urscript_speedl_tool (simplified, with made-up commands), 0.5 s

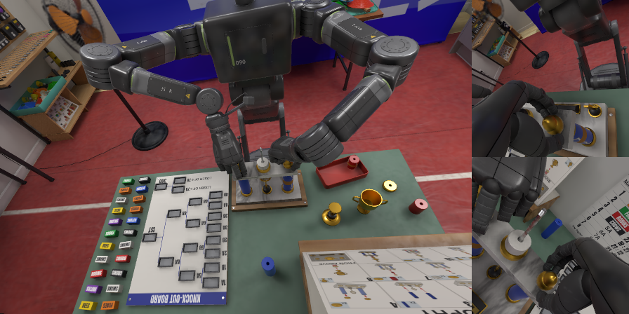R -96 576 382, 1 100 1, 27 0 -96, 31, tips 15 24 124, 23 69 125, 6 70 126, -10 41 66, -22 39 59. L 56 576 382, -1 100 0, 58 0 -82, 30, tips 15 -24 124, 24 -69 125, 6 -69 125, -10 -40 66, -21 -39 59. Base. Camera 1641, -15 80 59, 98 18 0

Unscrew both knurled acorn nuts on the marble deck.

right: speedl(in_tool([0.001, 0.001, -0.001, -0.01, 0.00, 1.45]), a=5)
right: rq_move(172)
right: set_thumb([0.000, 0.000, 0.000])
right: set_index([0.000, 0.000, 0.000])
right: set_middle([0.000, 0.000, 0.000])
right: set_ring([0.000, 0.000, 0.000])
right: set_little([0.000, 0.000, 0.000])
left: speedl(in_tool([0.001, 0.001, -0.002, 0.02, 0.01, 1.44]), a=5)
left: rq_move(173)
left: set_thumb([0.001, 0.002, 0.000])
left: set_index([0.000, 0.000, 0.000])
left: set_middle([0.000, 0.000, 0.000])
left: set_ring([0.000, 0.000, 0.000])
left: set_little([0.000, 0.000, 0.000])
set_base([0.000, 0.000, 0.000])
